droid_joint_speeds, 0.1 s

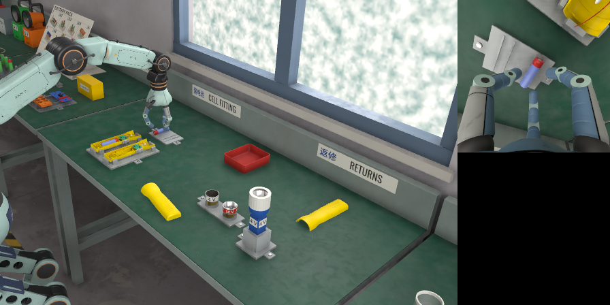R joints -12 47 53 -3 69 -90, 624 135 41, 1 0 -100, -23 97 0, 47, tips 0 -31 147, 27 16 147, -27 15 147. Torso joints 161. Base. Camera 4 -1458 866, 44 75 -49, 87 -49 4

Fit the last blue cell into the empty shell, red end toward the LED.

[0.00, 0.04, 0.03, 0.00, -0.07, 0.00, 0.67, 0.000, 0.000, 0.000, 0.000, 0.000, 0.000, 0.000, 0.000, 0.000, 0.000, 0.000, 0.000, 0.00]
